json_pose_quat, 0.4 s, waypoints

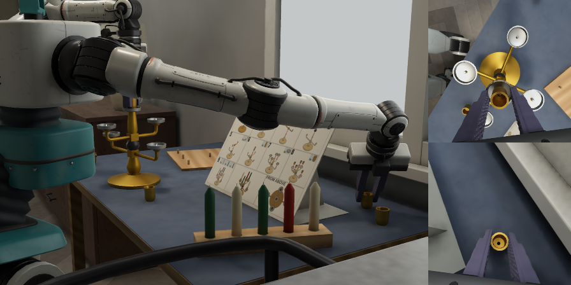R 588 -575 30, 46 31 -83, 55 -84 0, 28. L 410 61 240, 0 0 -100, 95 32 0, 39. Base. Camera -581 -980 401, 78 59 -19, 60 -80 0
{"right": {"position": [0.588, -0.575, 0.030], "rotation": [0.085, -0.917, -0.274, -0.277], "gripper": 0.028}, "left": {"position": [0.410, 0.061, 0.240], "rotation": [0.000, -0.585, -0.811, 0.001], "gripper": 0.039}, "base": [0.000, 0.000, 0.000]}

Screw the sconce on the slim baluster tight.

{"right": {"position": [0.589, -0.575, 0.030], "rotation": [0.085, -0.917, -0.274, -0.276], "gripper": 0.000}, "left": {"rotation": [0.000, -0.178, -0.984, 0.000]}}
